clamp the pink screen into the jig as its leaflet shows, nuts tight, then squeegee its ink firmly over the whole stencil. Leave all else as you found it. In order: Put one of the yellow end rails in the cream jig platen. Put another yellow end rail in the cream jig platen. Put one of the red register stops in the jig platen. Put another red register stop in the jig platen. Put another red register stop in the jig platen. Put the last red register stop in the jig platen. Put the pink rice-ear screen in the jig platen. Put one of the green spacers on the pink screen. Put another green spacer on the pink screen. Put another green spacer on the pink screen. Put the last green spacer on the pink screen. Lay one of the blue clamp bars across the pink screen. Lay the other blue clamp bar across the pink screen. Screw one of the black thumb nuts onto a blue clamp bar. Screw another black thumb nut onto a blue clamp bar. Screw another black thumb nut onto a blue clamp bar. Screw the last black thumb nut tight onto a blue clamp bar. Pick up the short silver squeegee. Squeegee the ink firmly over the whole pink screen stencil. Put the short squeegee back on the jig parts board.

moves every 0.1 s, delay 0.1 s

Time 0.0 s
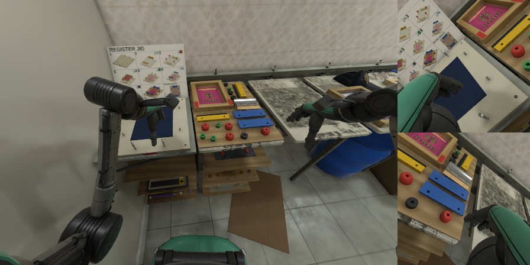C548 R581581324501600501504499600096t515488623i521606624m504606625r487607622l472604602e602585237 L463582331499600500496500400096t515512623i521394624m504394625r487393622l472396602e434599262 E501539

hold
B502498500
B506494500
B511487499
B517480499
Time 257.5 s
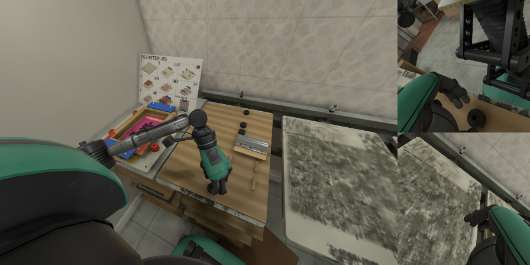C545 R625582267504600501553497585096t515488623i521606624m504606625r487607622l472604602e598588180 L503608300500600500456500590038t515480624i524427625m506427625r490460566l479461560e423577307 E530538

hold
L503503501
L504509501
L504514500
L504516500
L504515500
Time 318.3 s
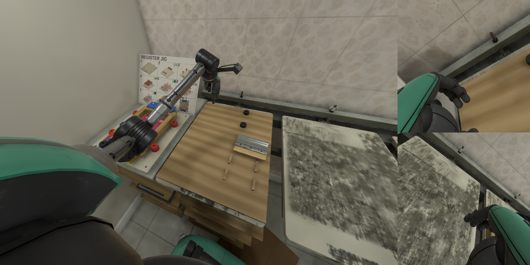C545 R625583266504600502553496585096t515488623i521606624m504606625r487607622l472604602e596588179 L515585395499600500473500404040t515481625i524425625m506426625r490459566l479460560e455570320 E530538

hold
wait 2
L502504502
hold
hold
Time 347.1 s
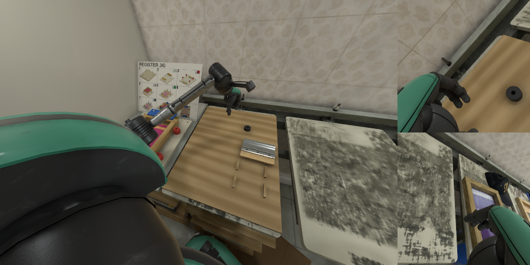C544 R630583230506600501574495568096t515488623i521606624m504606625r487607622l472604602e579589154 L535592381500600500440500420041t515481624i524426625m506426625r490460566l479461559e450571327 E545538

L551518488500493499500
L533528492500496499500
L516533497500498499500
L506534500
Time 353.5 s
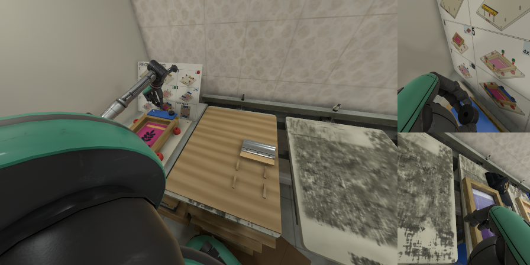C544 R630584230505600501574495568096t515488623i521606624m504606625r487607622l472604602e579589154 L435593411501600500579500438022t515472624i524434625m505436625r490457556l478458551e420559319 E545538

L479521508500491501500
L493520503
hold
hold
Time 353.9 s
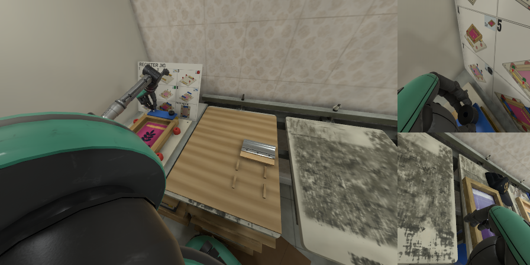C544 R630584230505600501574495568096t515488623i521606624m504606625r487607622l472604602e579589153 L426599414500600500585500448022t514472624i524435625m505436625r490457556l478458551e421560320 E545538

hold
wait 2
L504500501
hold
hold
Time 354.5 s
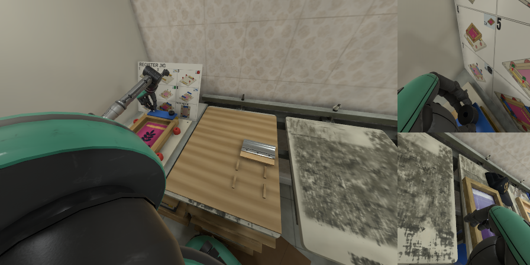C544 R630583230505600501574495568096t515488623i521606624m504606625r487607622l472604602e579589154 L426599414500600500585500447022t514472624i524435625m505436625r490457556l478458551e421560320 E545538

hold
hold
L502502499
L502503498
L502504499
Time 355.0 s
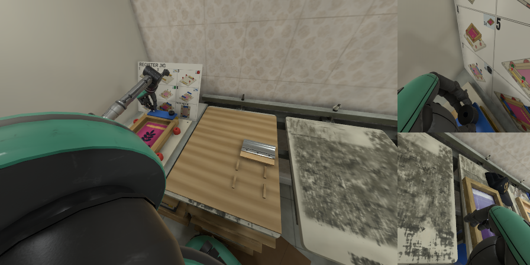C544 R630584230505600501574495568096t515488623i521606624m504606625r487607622l472604602e579589154 L426600414500600500585500447022t514472624i524435625m505436625r490457556l478458551e421560320 E545538

L502504500
L502505501
L503505500
L503505500t504465485
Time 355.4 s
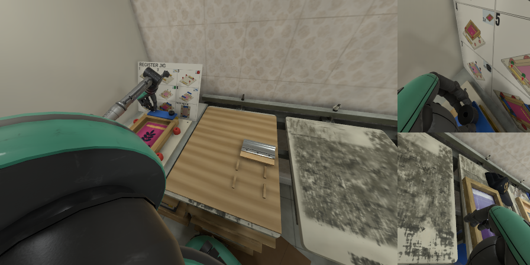C544 R630584230505600501574495568096t515488623i521606624m504606625r487607622l472604602e579589154 L426601414500600500585500447022t514472624i524435625m505436625r490457556l478458551e421561319 E545538

L503505500
L503505500
L503505500
R502502499500500500500 L502500500500500500500
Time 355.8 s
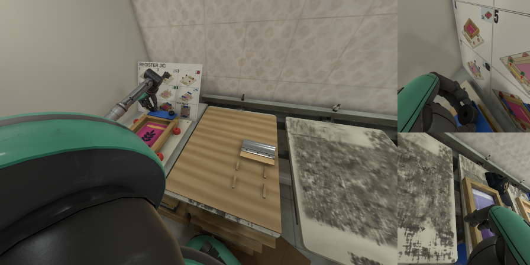C544 R630584230505600501574495568096t515488623i521606624m504606625r487607622l472604602e579589154 L426602414500600501585501447022t514472624i524435625m505436625r490457556l478458551e421562319 E545538

hold
L502501500
hold
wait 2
L503501500500520500500e492514485
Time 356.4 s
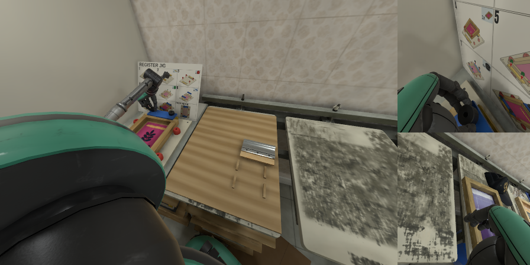C544 R630584229506600501574495567096t515488623i521606624m504606625r487607622l472604602e578589153 L426602414500600501585501447022t514473624i524435625m505436625r490457556l478458551e421562319 E545538

L502501500500541500500
L501501499500553500500
L501500499500555500500
L502499500501540500500i496522492
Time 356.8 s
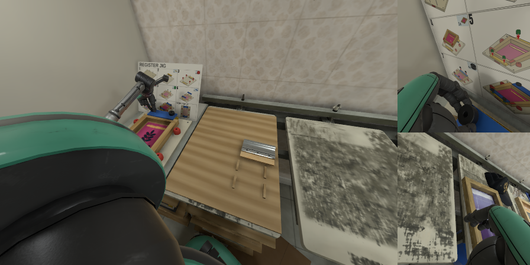C544 R630584229506600501574495567096t515488623i521606624m504606625r487607622l472604602e578589153 L426602414501600500554500416022t515472624i524434625m505436625r490457556l478458551e416567311 E545538

L502498499
L502498499500504500500
hold
hold
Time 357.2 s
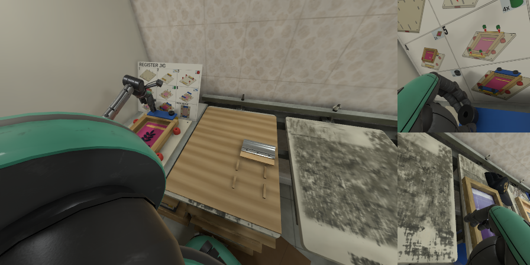C544 R630584229506600501574495567096t515488623i521606624m504606625r487607622l472604602e578589153 L426602414501600501522501402023t515472624i522434626m504436625r490457556l478458551e414569307 E545538

R502502500 L494500501t503471489i499519493m501515494
L486502502t501487497i500508498m501506498
L480503497t499499500i499499500m500499500
L480503491500499501500t495499499i499498500m499495501
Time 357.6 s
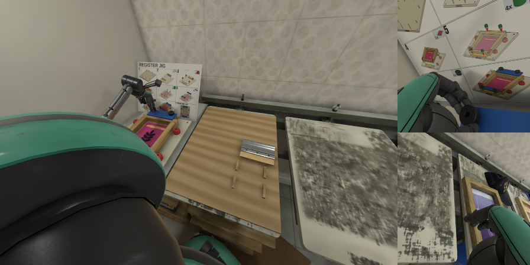C544 R630584230506600501574495567096t515488623i521606624m504606625r487607622l472604602e578589153 L424602415501600500521500402023t520475625i523435625m505440624r490457556l478458551e413569307 E545538

L500503489500499500500t497501499i499496500m499493501
L524501490500498500500t499503500i501498500m500496501r500500503l500501501
L541500500i501500500m501498500r500502506l501502505
L545500512t500500501r500501504l501502504
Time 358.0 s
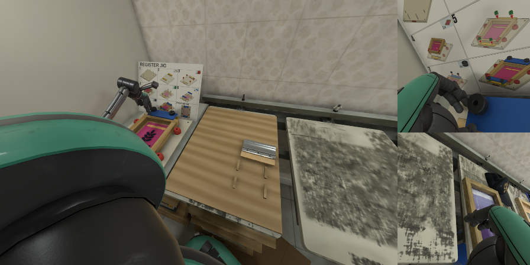C544 R630583229506600501574495568096t515488623i521606624m504606625r487607622l472604602e579589153 L423603411501600501523501403027t515474624i522430626m505434625r490457557l478458551e413571304 E545538

L532502519499500500500i501512499m501500500
L511501519499499500500i500506499m501509498r500500502l500500502
L483499511i500501500m501503500
L465500499500499500500r500500502
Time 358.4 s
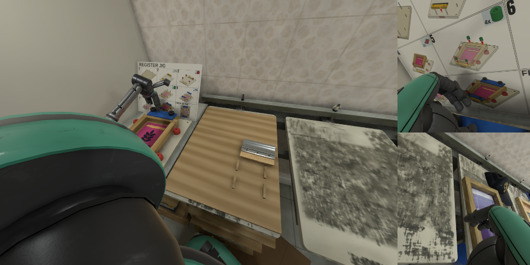C544 R630584229506600501574495567096t515488623i521606624m504606625r487607622l472604602e578589153 L432603417500600500525500403027t515474625i523433625m506432625r490458561l478460555e416567311 E545538

L464502485500499500500m501500500r500500502l500500502e490508483
L472502478500498501500m500499500e489511479
L495501481t489490498e494510484
L521501488500499500500r500501501l501500501e500506494
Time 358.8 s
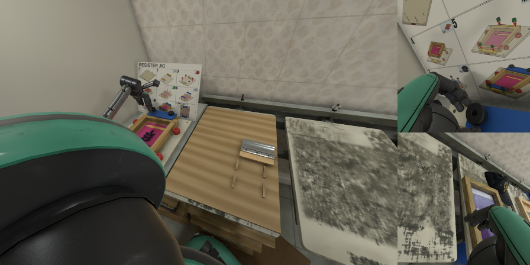C544 R630584229506600501574495567096t515488623i521606624m504606625r487607622l472604602e578589154 L420603414501600501527501404029t517477625i523433625m506433625r490458564l478460558e413569306 E545538

L540500502500499501500t499499500
L545502514499499500500t501501500i501503499r500501501
L532502520i501511498r500501501l500501501
L510502519499499500500m501509498
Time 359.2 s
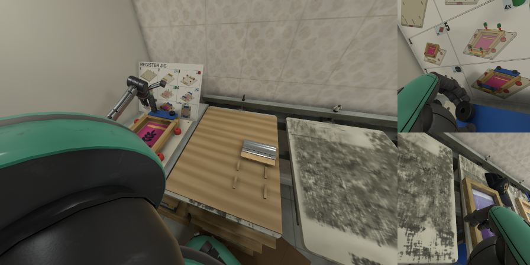C544 R630584230506600501574495568096t515488623i521606624m504606625r487607622l472604602e579589153 L431603413501600501529501404031t514473624i523429626m506425627r490459565l479460559e415569308 E545538

L482500509i500501500m500503499
L465500497500499500500
L464501484500499500500i500499500
L473502477500498501500t492496500i500499500m500499500
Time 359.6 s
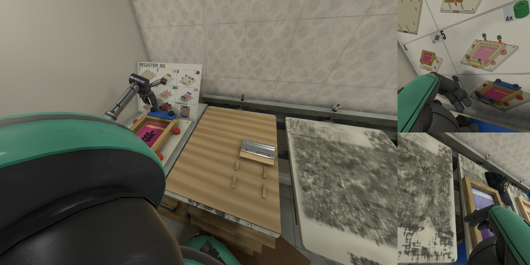C544 R630584229506600501574495567096t515488623i521606624m504606625r487607622l472604602e578589153 L426603418501600501530500405029t523477625i524433625m506433625r490460566l478461559e415567311 E545538

L496501480t491490499
L522501489500499501500
L539501504499499501500t499499500e504494511
L545501516499499500500i501503500
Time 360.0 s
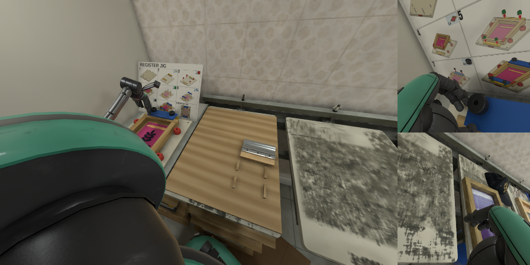C544 R630584230506600501574495567096t515488623i521606624m504606625r487607622l472604602e579589153 L423603411500600502533501406027t515473624i523430626m506432625r490460566l478461559e414572304 E545538

L531502521i501511499
L509501519499499500500m501509498
L481500509i500501500m500503500
L465500496500499499500
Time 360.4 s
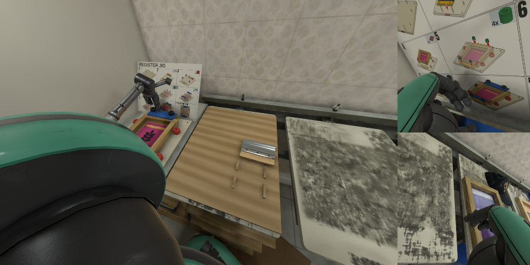C544 R630584229506600501574495567096t515488623i521606624m504606625r487607622l472604602e578589153 L432603417500600500534500406026t514473624i524433625m506432625r490460566l478461559e416566312 E545538

L466502482500499499500
L474502475500498501500t492497499
L497502480t491491499
L522501490500499501500t497496499
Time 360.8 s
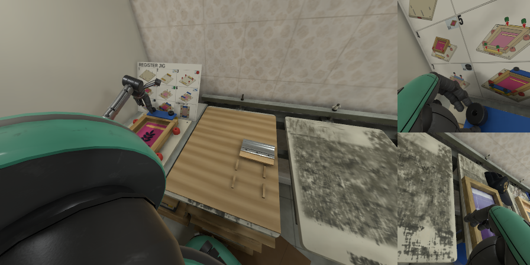C544 R630584229506600501574495567096t515488623i521606624m504606625r487607622l472604602e578589154 L420603413501600501536500407029t517477625i524433625m506433625r490460566l478461559e413570306 E545538

L540501506t499499500e505493512
L544501518499499500500
L530502523i500511498
L509502519m501508498
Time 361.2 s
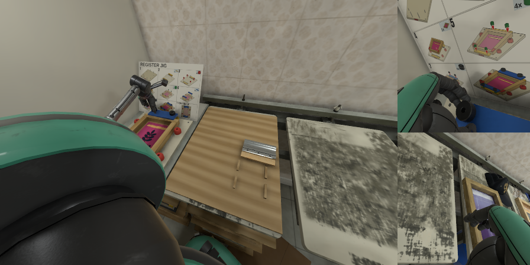C544 R630583230506600501574495568096t515488623i521606624m504606625r487607622l472604602e579589153 L430603414500600501539501408031t515473624i524429626m505425627r490460566l478461559e416568309 E545538

L481500508500499500500i500501500
L465500494i500499501
L466501481500499500500m500499500
L475501474500498501500t492496499
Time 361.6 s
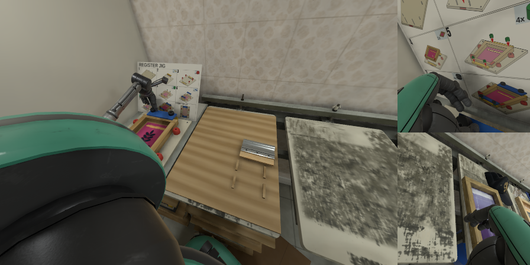C544 R630584229506600501574495567096t515488623i521606624m504606625r487607622l472604602e578589153 L426603418501600501539500408029t524477625i524433625m506433625r490460566l478461559e416566311 E545538

L499501480t491490498
L523502491500499500500
L540501508t499499500
L543501520499499500500i501503499e510484525
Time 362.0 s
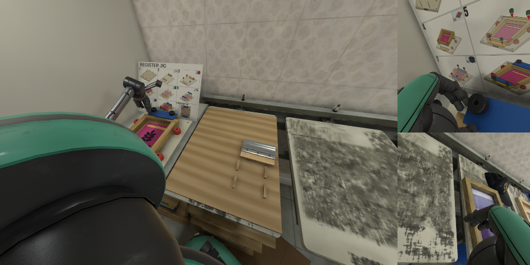C544 R630584230506600501574495567096t515488623i521606624m504606625r487607622l472604602e579589154 L423603410501600501542501409027t515473624i523430626m506432625r490460566l478461559e414571305 E545538

L529502524t501501501i501511498m500501500
L507502519499499500500m501508499
L481500507i500501500
L465501492500499500500i500499500m500501500
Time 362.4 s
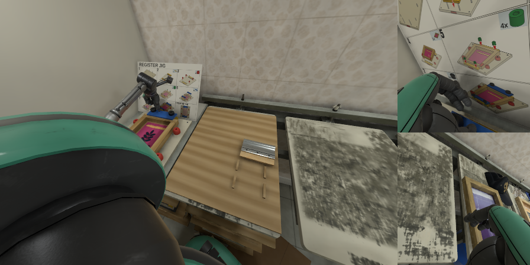C544 R630584229506600501574495567096t515488623i521606624m504606625r487607622l472604602e578589153 L432603418500600501543500410026t515474625i524434625m506432625r490460566l478461559e417565314 E545538

L467501479500499500500
L477502473500498501500t492496499
L500501480t491490498
L524501493500499500500t497497499
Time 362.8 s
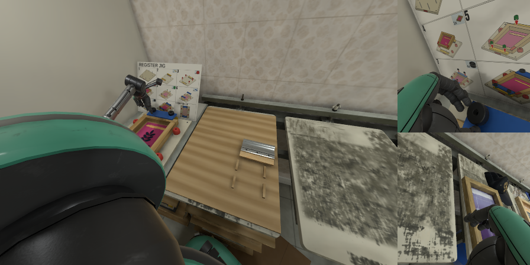C544 R630584229506600501574495567096t515488623i521606624m504606625r487607622l472604602e578589153 L420603412501600501545500411029t517476625i524433625m506433625r490460566l478461559e414570307 E545538

L539501510499499501500
L542501522499499500500t500501500i500503500e511483526
L527502525i500511499
L507502520t501500500m501508498
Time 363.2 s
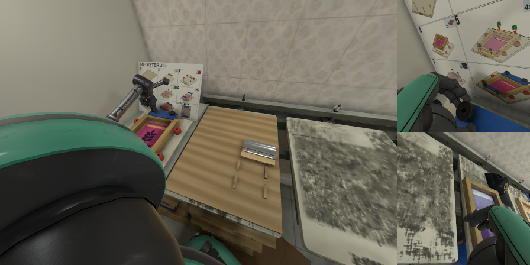C544 R630583229506600501574495567096t515488623i521606624m504606625r487607622l472604602e579589153 L430603414500600501547501412031t514473624i524429626m505426627r490460566l478461559e417567311 E545538

L481501506500499500500i500501500
L466501490i500499500m500501500
L468501477500498500500m500499500
L477501472
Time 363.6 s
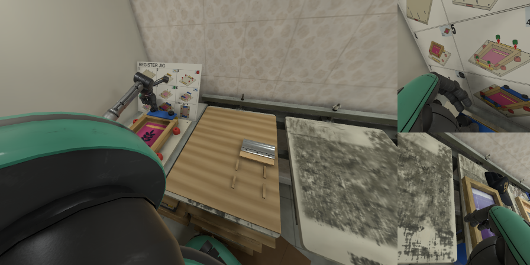C544 R630584229506600501574495568096t515488623i521606624m504606625r487607622l472604602e578589153 L426603417501600501548500412029t524477625i524433625m506434625r490460566l478461559e416565312 E545538

L500502480500498500500t491491499
L524502494
L539501512t500499500
L542502524499500500500e512481527
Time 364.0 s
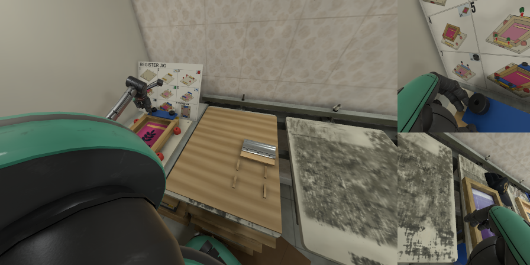C544 R630583230506600501574495567096t515488623i521606624m504606625r487607622l472604602e579589154 L423603410501600501551501414027t513473624i523430626m506432625r490460566l478461559e415570306 E545538

L527502526499499500500t501501500i501511498
L506502520i500505499m501508499
L480502505500499500500i500501500
L467501491500499500500m500501500
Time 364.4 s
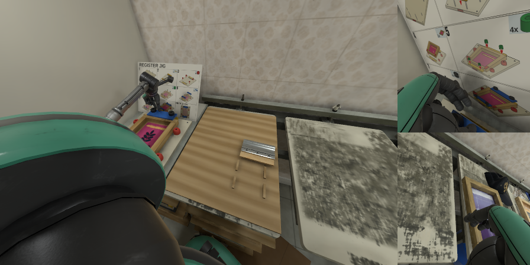C544 R630584229506600501574495567096t515488623i521606624m504606625r487607622l472604602e578589153 L431604419500600501552500415026t515474624i524434625m506432625r490460566l478461559e418564316 E545538

L474501488i500499500
hold
L496502499t491488499
Lt493485498
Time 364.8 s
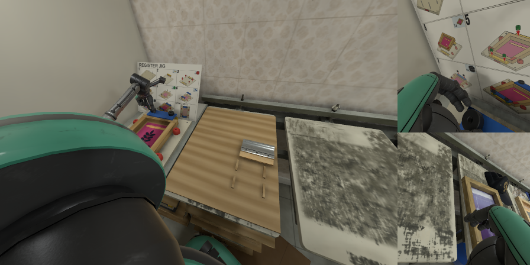C544 R630584230506600501574495567096t515488623i521606624m504606625r487607622l472604602e578589154 L422603416501600501553500415036t519484625i524433625m506433625r490460566l478461559e415566312 E545538

Lt496484497
Lt498484497
Lt501485497
L502501501t504486498
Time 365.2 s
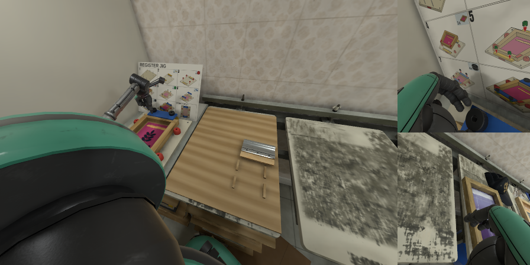C544 R630584230506600501574495567096t515488623i521606624m504606625r487607622l472604602e578589154 L422604416501600500553500415030t510478624i524433625m506433625r490460566l478461559e416566312 E545538

L498501491t505487498
L494501480501499500500t507487498
L505501481500498500500t506492499
L523500492t502505501
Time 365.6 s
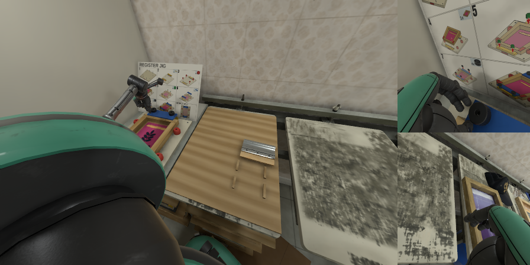C544 R630584229506600501574495567096t515488623i521606624m504606625r487607622l472604602e578589153 L420604412501600501553500415017t513465622i524433625m506433625r490460566l478461559e414569307 E545538

L538500511t500509502
L543501525500500500500t499509502i501508499e513481529
L531501529500500499500t500503501i502505499m501504498
L511502522t501491498i499505499m502516496r500500499l501499499
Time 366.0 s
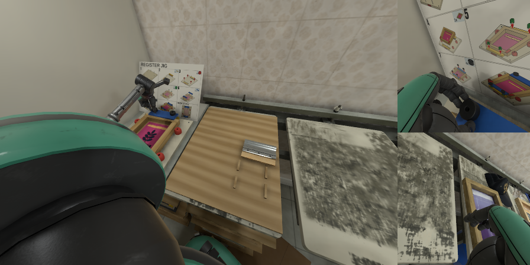C544 R630583230506600501574495567096t515488623i521606624m504606625r487607622l472604602e579589154 L430604414500600501556501417033t515471624i524425626m504421628r490460566l478461559e418566313 E545538

L485502506499499499500t503481494i499506498m500516495r500500497l501499497
L468502489t503481494i499508498m499511497
L469501476500499500500t499511503i501502501m500496502r500500501l500500501
L476501469t490519505
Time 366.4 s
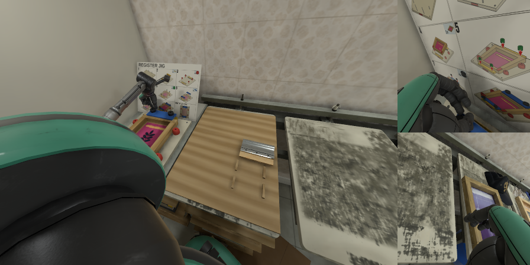C544 R630584229506600501574495567096t515488623i521606624m504606625r487607622l472604602e578589153 L426604418502600501557500418005t524457620i523435624m506440622r490460563l479460557e417564314 E545538

L490501477499498501500t479527507
L502503489498499501500t468530507
L510510501t464524504
L517509513t483508500
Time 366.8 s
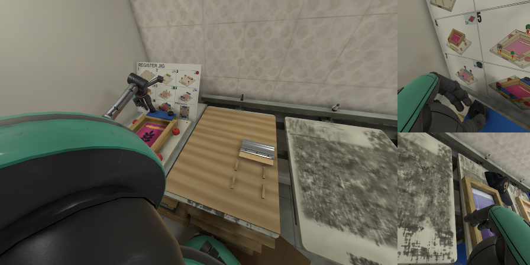C544 R630584230505600501574495567096t515488623i521606624m504606625r487607622l472604602e577589154 L421602412501600502558501419028t523475625i524432626m506433626r490460566l479461559e413568309 E545538

L515502512t501494500
Lt507489500
Lt509489499i500499499
Lt508492499m501504499
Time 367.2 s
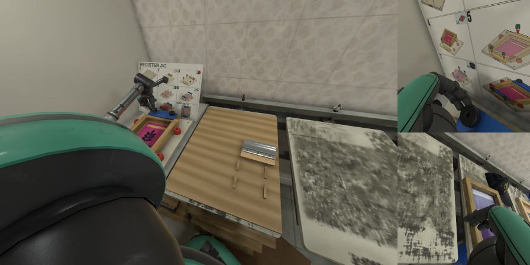C544 R630584230506600501574495567096t515488623i521606624m504606625r487607622l472604602e578589153 L426603414501600501558500418033t510479625i524433626m506429626r490460566l479461559e416566312 E545538

Lt504496499i500504499m501504498
Lt502499500i500504501m500503499
Li500498501
Lt502486497i499503499m500509497r500500499l500500499
